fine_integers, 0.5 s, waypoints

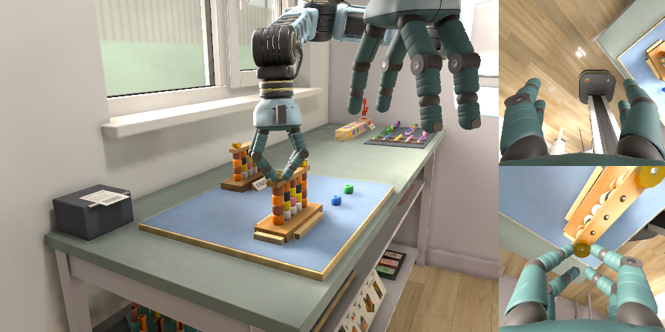R 486 -110 144, 1 8 -100, -99 14 0, 19, tips 19 -17 131, 19 18 131, -19 10 128, -19 -11 128. L 446 186 289, 0 0 -100, 0 -100 0, 112, tips 19 66 131, 19 -66 131, -19 -66 131, -19 66 131. Base. Camera 684 526 337, -21 -94 -26, -97 23 -4
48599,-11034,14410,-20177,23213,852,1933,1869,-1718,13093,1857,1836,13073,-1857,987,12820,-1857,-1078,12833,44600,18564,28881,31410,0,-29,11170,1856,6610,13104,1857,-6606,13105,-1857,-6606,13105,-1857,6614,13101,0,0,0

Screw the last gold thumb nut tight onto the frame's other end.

50066,-12463,14356,-3410,30352,129,481,1895,-1240,12998,1857,1018,12804,-1857,996,12816,-1857,-1085,12828,44610,18557,28876,31415,2,-15,11170,1856,6610,13104,1857,-6606,13105,-1857,-6606,13105,-1857,6614,13101,-1,-2,0
